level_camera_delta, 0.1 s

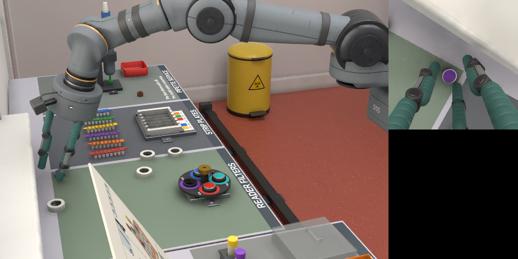R -298 618 1106, -33 94 0, -94 -33 -1, 42. Camera 643, 0 43 90, 100 0 0

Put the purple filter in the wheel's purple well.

R498503500500500500500
